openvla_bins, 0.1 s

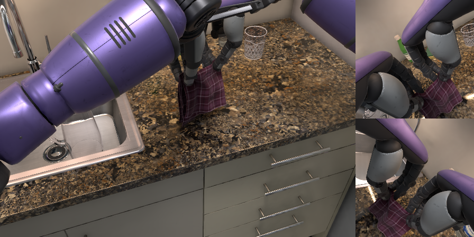R 102 -158 987, -5 77 63, -81 -41 43, 0, tips 27 72 216, 41 96 219, 11 96 218, -18 75 98, -39 73 89. L 23 -114 943, 11 68 73, 37 65 -66, 0, tips 27 -70 215, 41 -96 219, 10 -96 217, -17 -75 98, -38 -74 89. Camera 713, -4 -74 -67

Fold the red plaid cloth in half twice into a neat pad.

121 126 137 128 128 128 0 128 128 128 128 128 128 128 128 128 128 128 128 128 128 128 122 126 138 128 128 128 0 128 128 128 128 128 128 128 128 128 128 128 128 128 128 128
